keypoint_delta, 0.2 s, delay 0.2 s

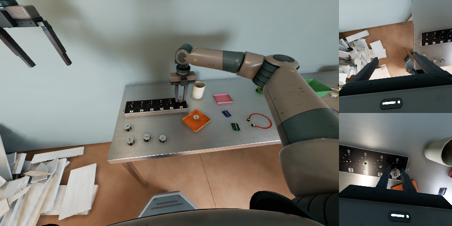R 67 458 530, 0 100 0, 99 0 15, 36. L -482 201 454, 0 100 0, 99 0 12, 128. Camera 524, 0 74 67, 100 0 0

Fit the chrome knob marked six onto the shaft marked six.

R501505500510501503490500500 L500500500499501501499500501
